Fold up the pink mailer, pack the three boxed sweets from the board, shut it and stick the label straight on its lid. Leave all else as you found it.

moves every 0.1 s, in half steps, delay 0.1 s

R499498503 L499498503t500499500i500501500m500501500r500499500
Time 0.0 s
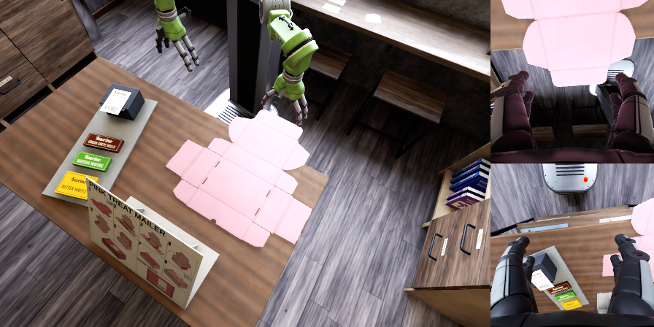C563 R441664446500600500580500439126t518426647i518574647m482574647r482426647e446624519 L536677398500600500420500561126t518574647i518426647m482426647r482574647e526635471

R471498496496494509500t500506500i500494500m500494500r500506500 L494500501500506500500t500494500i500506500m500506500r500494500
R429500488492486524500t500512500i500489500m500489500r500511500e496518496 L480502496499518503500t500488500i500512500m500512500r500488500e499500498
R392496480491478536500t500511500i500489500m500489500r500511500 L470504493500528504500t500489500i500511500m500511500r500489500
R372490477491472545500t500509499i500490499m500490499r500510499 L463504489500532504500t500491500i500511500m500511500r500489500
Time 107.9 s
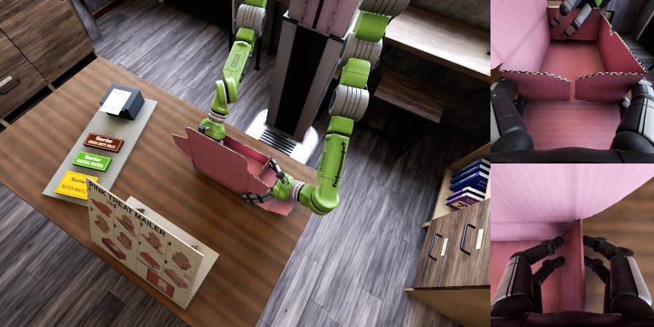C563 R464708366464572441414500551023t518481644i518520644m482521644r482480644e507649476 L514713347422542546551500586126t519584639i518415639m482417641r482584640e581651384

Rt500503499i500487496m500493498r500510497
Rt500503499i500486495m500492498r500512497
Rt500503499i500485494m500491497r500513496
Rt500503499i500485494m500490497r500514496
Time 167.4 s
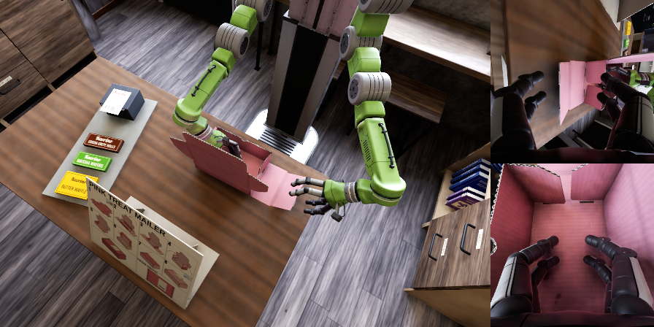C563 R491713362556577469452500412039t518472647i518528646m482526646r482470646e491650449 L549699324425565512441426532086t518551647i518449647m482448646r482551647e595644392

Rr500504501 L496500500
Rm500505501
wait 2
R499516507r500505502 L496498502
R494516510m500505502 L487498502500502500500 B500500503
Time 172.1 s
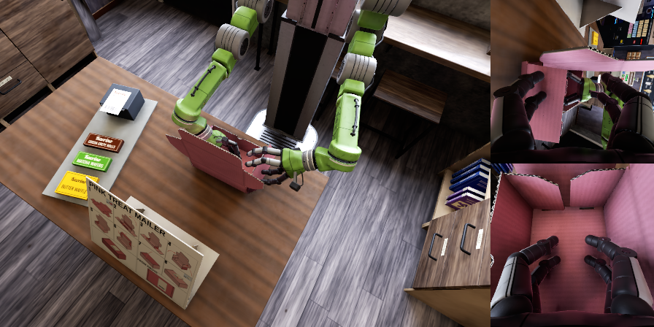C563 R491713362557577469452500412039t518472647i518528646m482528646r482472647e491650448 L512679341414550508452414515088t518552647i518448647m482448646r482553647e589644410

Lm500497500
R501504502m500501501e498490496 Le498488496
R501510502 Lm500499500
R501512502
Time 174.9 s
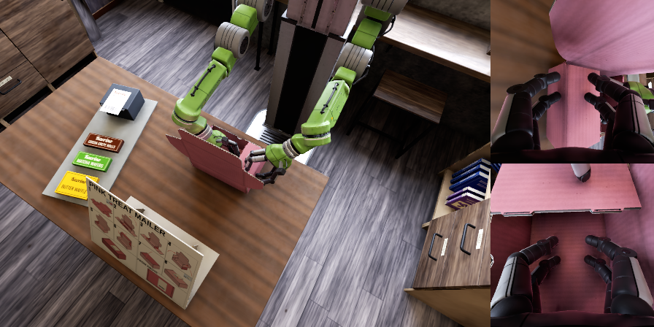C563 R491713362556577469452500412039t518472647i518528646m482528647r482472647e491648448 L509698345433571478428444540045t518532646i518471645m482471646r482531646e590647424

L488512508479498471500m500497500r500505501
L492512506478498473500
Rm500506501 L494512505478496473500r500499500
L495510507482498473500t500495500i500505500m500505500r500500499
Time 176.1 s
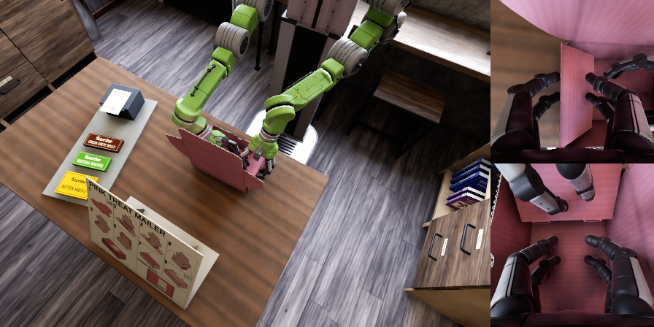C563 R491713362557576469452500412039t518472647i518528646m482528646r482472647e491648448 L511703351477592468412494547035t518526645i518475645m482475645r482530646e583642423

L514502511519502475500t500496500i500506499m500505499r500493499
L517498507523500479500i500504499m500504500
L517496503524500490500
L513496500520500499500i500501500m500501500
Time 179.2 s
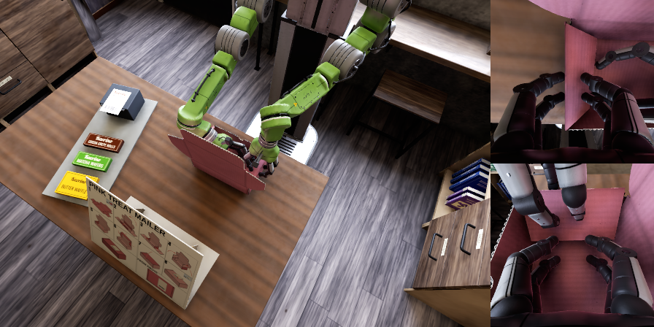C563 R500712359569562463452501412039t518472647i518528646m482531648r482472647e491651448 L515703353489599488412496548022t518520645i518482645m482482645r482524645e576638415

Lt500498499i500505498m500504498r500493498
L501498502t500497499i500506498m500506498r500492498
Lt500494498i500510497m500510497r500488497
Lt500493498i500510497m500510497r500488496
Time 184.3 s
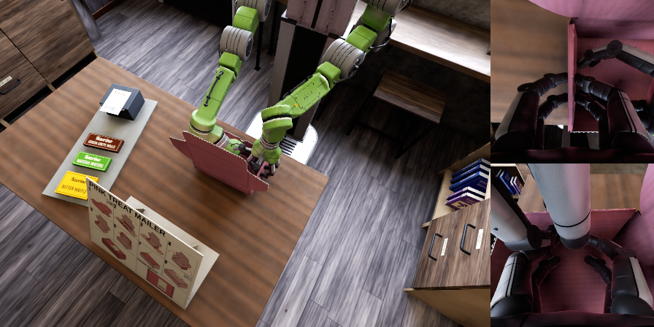C563 R509712354566566465453500412039t518473647i518528647m482527647r482472646e495649445 L517704352491599487412498548003t518508642i518489643m482489642r482509643e577638415

R513508496 L492502506501500502500
R504510500500500500500t502497501 L497500504t500480488i500534479m500534479r500470480
R501512502 L501500502500500500500t500491495i500517492m500517492r500485492
Rt501497501 Lt500499500i500500501m500500501r500499500
Rm500502500 Lt500500499i500499500m500499500r500500499
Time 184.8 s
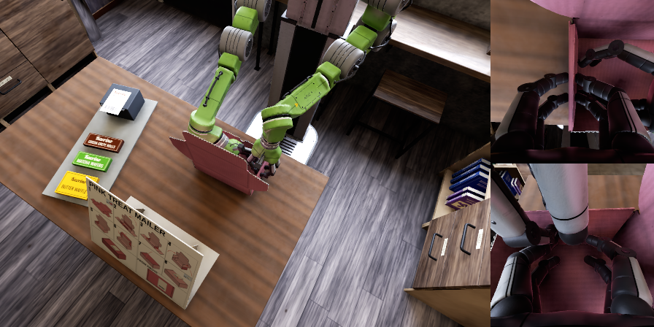C563 R509713354567565464453500412041t519472647i518529647m482527646r482471646e494649445 L517704352491599486412499547005t518510643i518489643m482489643r482511644e577638415

Ri500506501 Lt500500499i500498500m500498500r500500499
Lt500501499i500499499m500499499r500501499
Rm500502501 Lt500503500i500497500m500497500r500503500
Ri500503500r500501501 Lt500513502i500488502m500488502r500513502
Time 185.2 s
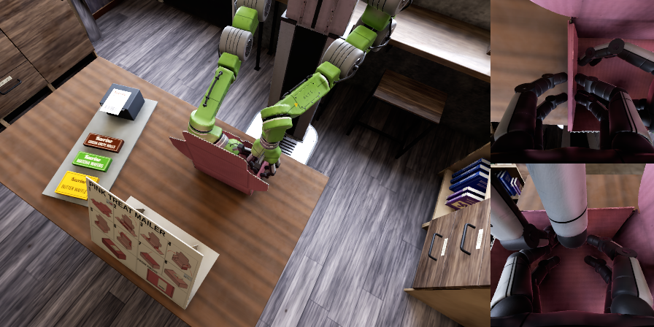C563 R508713354567566464453500412043t519472647i518530648m482527646r482471646e494649445 L517704352491599487412498547010t518511643i518486643m482486643r482512643e577638415

Rt500498500 Lt500514503i500485503m500485503r500513503
Ri500502500 Lt500511503i500490503m500490503r500516504
Ri500501500m500503501 Lt500506502r500517504
Rr500501501 L498500501r500518504
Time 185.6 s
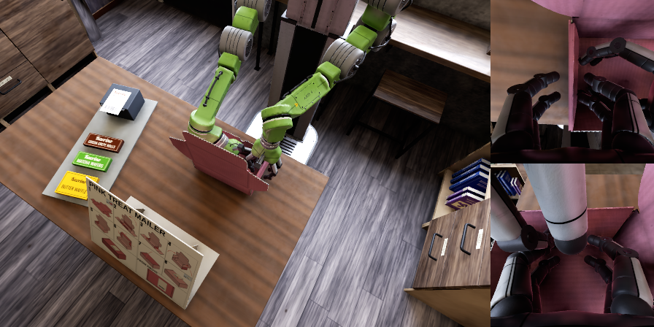C563 R508713354566566464453500412044t519471647i518531647m482527646r482472647e494649445 L517704352491599487412498547037t518526646i518472646m482472646r482518644e577638415

Ri500499500 Lr500520503
Rr500502500 L498502501r500521503
Ri500498499 L502502499r500521503
Rt500501500 L503502501r500521503
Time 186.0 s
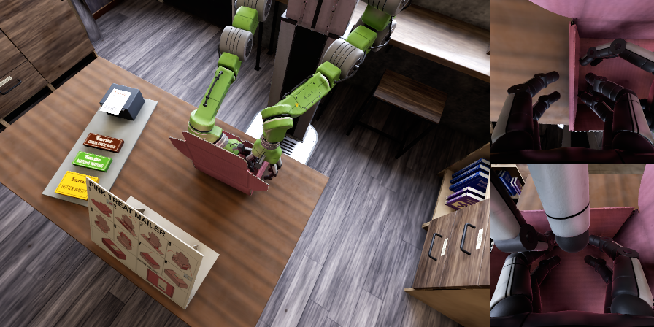C563 R508713354566566464453500412045t518470647i518531647m482528646r482472647e494649445 L518704352491599487412498548039t518527647i518472647m482472647r482523645e577638415

Ri500497499 L503504501r500520503
Ri500498500 L503504501r500519503
Rt501502500 L503504501r500519502
Ri500498500 L503504501
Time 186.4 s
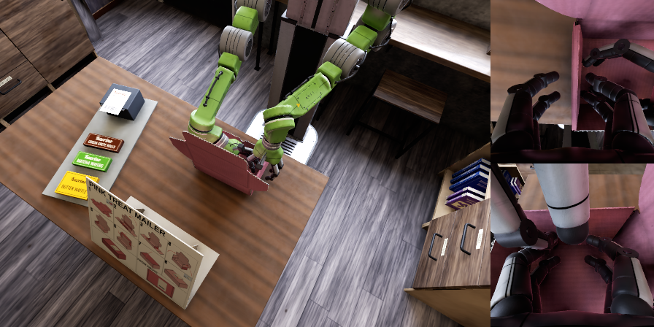C563 R508713354566566464453500412043t518470647i518529646m482528646r482472647e494649445 L519704351491599487412498547039t518527647i518472647m482472647r482528646e577638415

Rm500503501 L504504500r500517502
Rt502503500 L504504500
L504504500
L505498502509500504500r500513502
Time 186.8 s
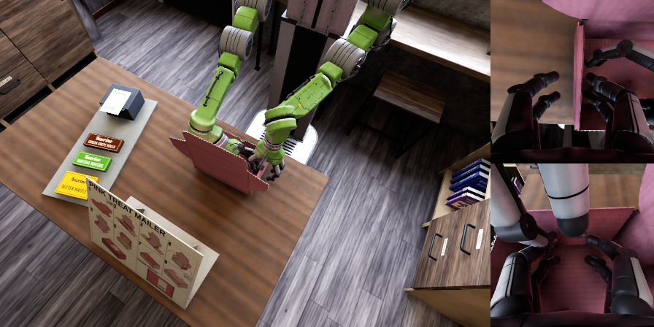C563 R508713354566566464453500412042t518470647i518528646m482528646r482472647e494649445 L520704351491599487412498547039t518527647i518472647m482472647r482531647e578638415

Rt502504499 L506490504522502509500
L507482505530504512500r500510501
L509476504532504511500r500507500
L512472501522502509500r500502500
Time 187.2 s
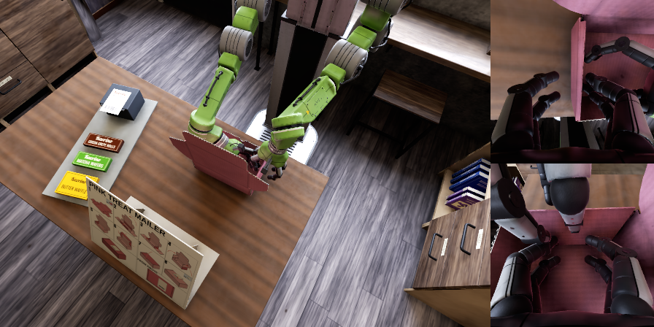C563 R508713354566566464453500412040t519472646i518528646m482528647r482472646e494649445 L521701352485599502413485548039t518527647i518472647m482472647r482540649e578636412

L513468496r500491499
Rt500502500 L517476494503500501500r500488498
L516490492r500489498
L512498492r500494499
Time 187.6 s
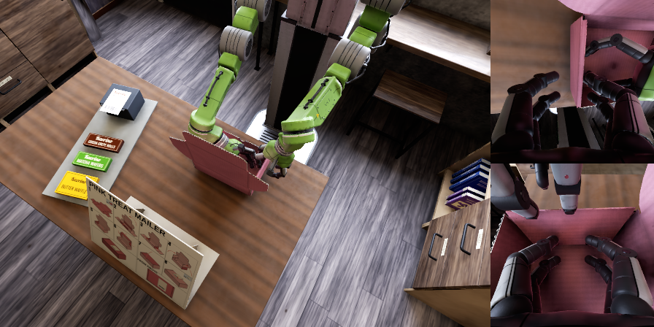C563 R509713354566566464453500412039t519473646i518528646m482528647r482472646e495649445 L524696351482598509414479547039t518527647i518472647m482472647r482532647e578632409

Rt499502500
Rr500500501
Rt499501500
Ri500501500
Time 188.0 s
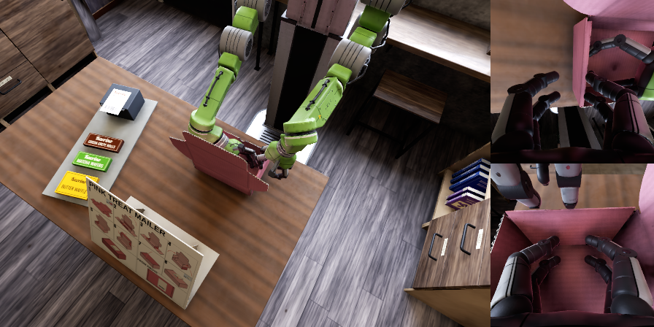C563 R508713354566566464453500412038t518474646i518527646m482528647r482472647e495649445 L524696351482598509414479547039t518527647i518472647m482472647r482528647e579632409

hold
Rt500499501i500501501 L503500501
L506502499
Rt500498501 Le500550496
hold
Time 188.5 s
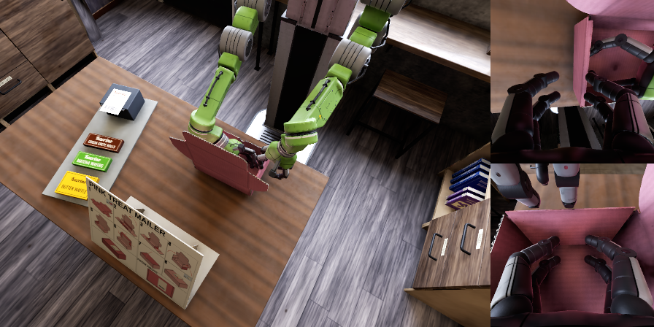C563 R508712354566566464453500412037t518474647i518527646m482528647r482472647e495649445 L525696350482598509414480547039t518527647i518472647m482472647r482528647e579632409

Rt501498500
Rt501497500
Ri500502500 L500502500
Re502502499 L500508500e499514498
Re502500499 L500514500e499520498
Ri500502501e502500499 L501516502e499520498
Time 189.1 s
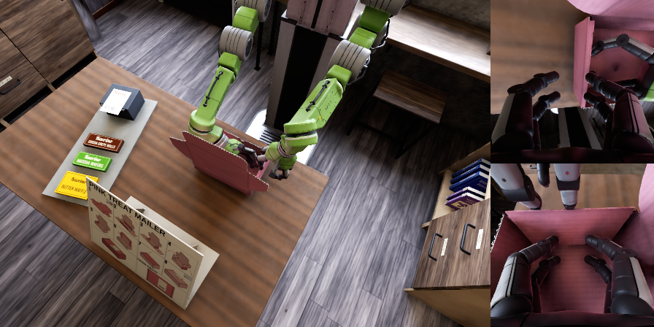C563 R508712354566566464453500412039t519473646i518528646m482528647r482472647e494649445 L525697350482598509414480547039t518527647i518472647m482472647r482528647e579633409

Rt500497501 L501512502
R507508501502500504500r500501500 L503516501502498499500
R508506498504500507500m500503501r500499500 L503520501t501501500
R510506497t500499500r500499500 L503520501
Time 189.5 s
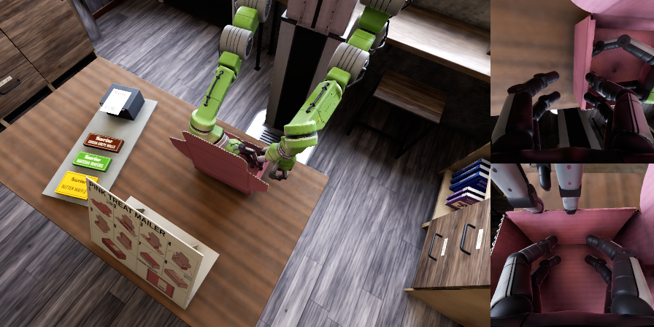C563 R509712354565567465453500412042t519471647i518529647m482529647r482473647e495648444 L525698350481598510414478546039t518528647i518472647m482472647r482528645e579636408

R510506497 L501520502r500500502
R508506498i500499500 L501522502
R508506498i500499499 Lr500499503
R508506498t500501499 L503522501
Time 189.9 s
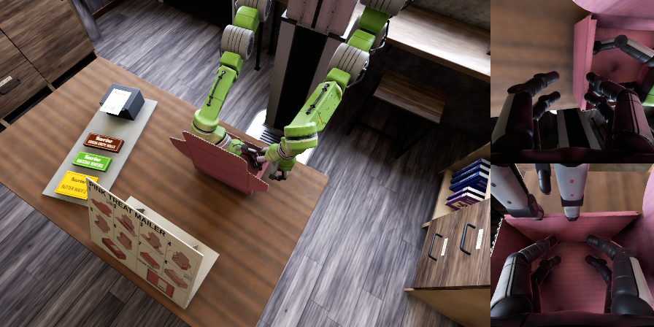C563 R510713353564569465453499412043t519470647i518529647m482529647r482473646e495648444 L524699351480597511414478546040t519528646i518472647m482472647r482529645e579636408

R508506498502500499500m500501500 L501522502
Rt500501500i500499500
Rt500501500r500498500
Lr500500503
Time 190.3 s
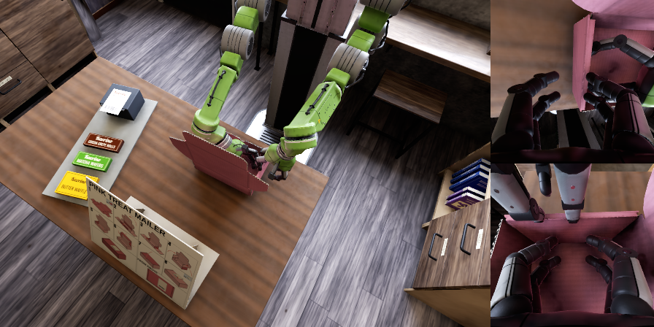C563 R510713353564569465452500412041t518471646i518529646m482530647r482473646e496648444 L524699351480597511414478546040t519528646i518472647m482472647r482528646e579636408

Rt500502500m500499500
Rr500498501
Ri500498500 Lr500501503
R502502499m500498500 L504514500
R487490504t501501500 L506488499t499500500e503506505
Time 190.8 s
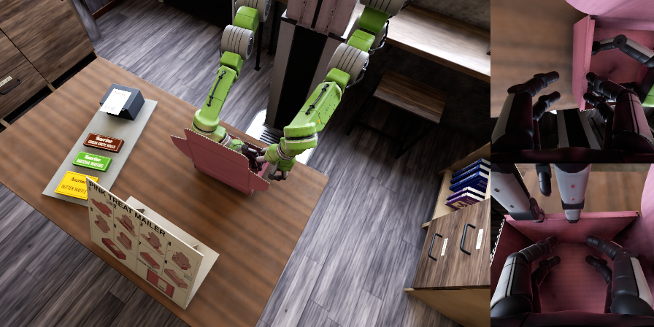C563 R510713353564569465452500412041t518472646i518529646m482530647r482472646e496648444 L524699351480597511414477546040t519528646i518472647m482472647r482527646e579636408

R471476510500498500500 L515458499t499503500i500496500m500496500r500505503e506506508
R462462519501498502500i500500501r500501500 L541428511497498499500t500505500i500495500m500495500r500505501e521506521
R464454527502498504500t500499500i500501500 L572418520496506500500r500504498
R467452532503500505500 L587438512490532503500r500501498
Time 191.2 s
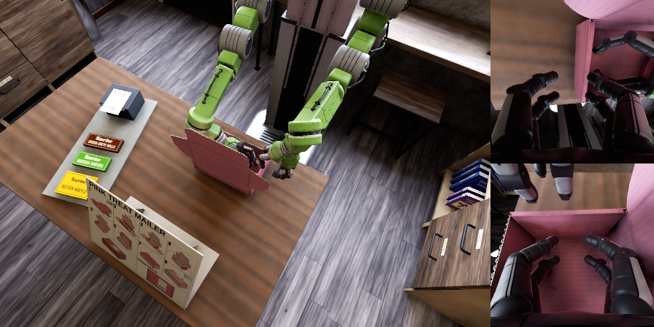C563 R505709354564569466453500412038t519473646i518527647m482528647r482471647e494647446 L528691350481598510414478546046t518531647i518469647m482470647r482532649e581637410

R467450532503500505500 L583462496485560505500r500500498
R461432542 L576480482481582507500
R451416554501498502500 L571488476479592508500
R436418564500496504500 L569490477478596509500
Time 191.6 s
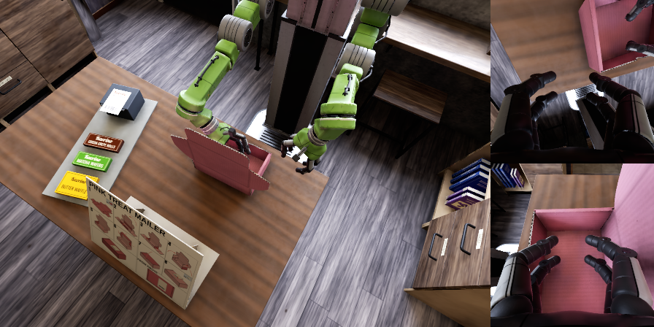C563 R497697362561572467453500412040t519472646i518528646m482528647r482472647e494642451 L545682351480598507437482576050t519533647i518467647m482468647r482533647e587640414

R421430571500490509500 L571488480476596510500
R411442572496480520500 L571486480476596510500
R405450570492470533500e486482503 L568488479476596510500e514526479
R402456567490464538500e489494501 L567488478476594510500e516516479
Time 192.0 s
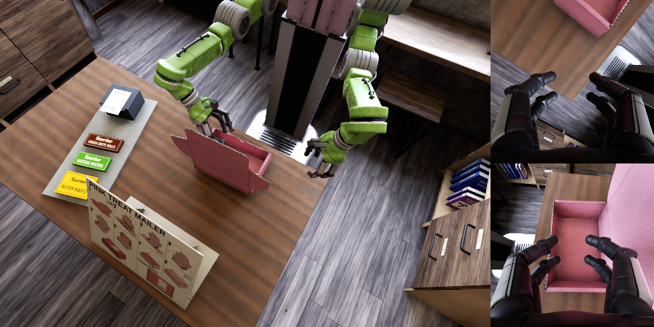C563 R482682375558576469459494409040t519472646i518528646m482528647r482472647e491635457 L559679346477597505502495600050t519533647i518467647m482467647r482533647e591643414

R399460566491464540500 L569490477475594508500e516500483
R398460569491464540500e485494501 L568488479471594505500e518490487
R397458567491464540500t500497500i500503500m500504500r500497499 L568488479470594506500e517490489
R395460559491464540500t500491500i500509500m500509500r500491500 L569488481470594506500e518488487
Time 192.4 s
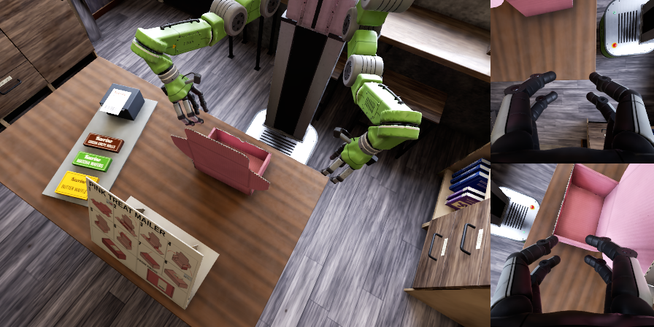C563 R460673389542587474486478403040t519472646i518528646m482528647r482472647e487633459 L573677341474596504564515575050t519533647i518467647m482467647r482533647e595644410

R391458541491464540500t500486500i500514500m500514500r500486500 L568486479469594504500e519484484
R387462512491464540500t500484500i500517500m500517500r500483500 L568488479469594504500e521484483
R386464479489466541500t500486500i500515500m500515500r500486500e465500479 L567488478469594504500e523482479
R394468448489466541500m500509500 L567488478469594504500e524478477
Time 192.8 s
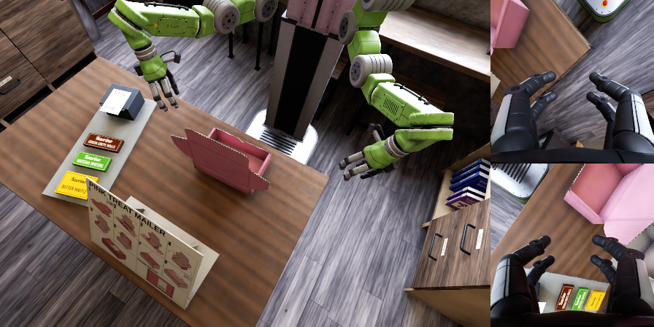C563 R437665397523594476518471406067t519458647i518541647m482541647r482459647e480632458 L588675336471596501595529514050t519533647i518467647m482467647r482533647e599641408

R402470426489464541500e465496466 L562488480471586505500e524476477
R410474415488464542500 L539494489483552502500
R411474412488466544500 L514496497493520499500
R411476412488466542500
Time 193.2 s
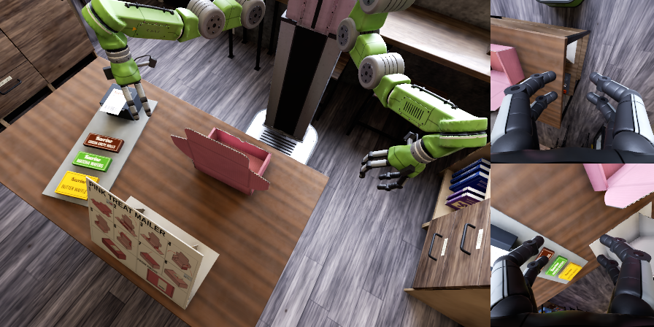C563 R416660383503596471548473417085t519449647i518550647m482550647r482450647e469629448 L599673332468595501585529456050t519533647i518467647m482467647r482533647e604637403

R412476414486466543500
R410476415484466544500
R411476412485466546500
R413476412487466545500
